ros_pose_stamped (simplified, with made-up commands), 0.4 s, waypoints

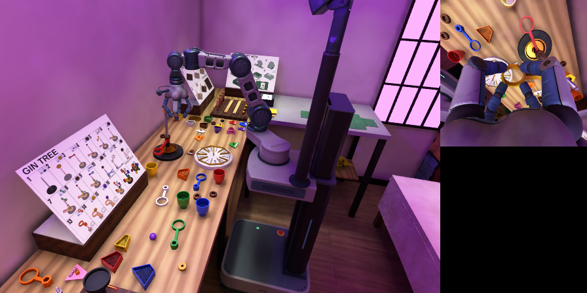R 550 5 273, 0 0 -100, 24 -97 0, 44, tips 0 -31 156, 30 0 156, 0 32 156, -32 0 156. Base. Camera 90 1104 802, 18 -84 -51, -97 -24 4
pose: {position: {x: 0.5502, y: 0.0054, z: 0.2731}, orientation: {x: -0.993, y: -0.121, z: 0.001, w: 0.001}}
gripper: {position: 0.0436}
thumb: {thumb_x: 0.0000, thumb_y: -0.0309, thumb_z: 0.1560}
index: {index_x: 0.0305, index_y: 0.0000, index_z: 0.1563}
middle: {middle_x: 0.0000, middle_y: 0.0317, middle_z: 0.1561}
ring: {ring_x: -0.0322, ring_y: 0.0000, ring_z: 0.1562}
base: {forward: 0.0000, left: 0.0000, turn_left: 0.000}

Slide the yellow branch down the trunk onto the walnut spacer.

pose: {position: {x: 0.5508, y: 0.0049, z: 0.1842}, orientation: {x: -0.993, y: -0.120, z: 0.001, w: 0.001}}
gripper: {position: 0.0290}
thumb: {thumb_x: 0.0000, thumb_y: -0.0090, thumb_z: 0.1463}
index: {index_x: -0.0016, index_y: 0.0000, index_z: 0.1400}
middle: {middle_x: -0.0020, middle_y: -0.0032, middle_z: 0.1372}
ring: {ring_x: 0.0022, ring_y: 0.0000, ring_z: 0.1377}
base: {forward: 0.0001, left: 0.0000, turn_left: 0.000}
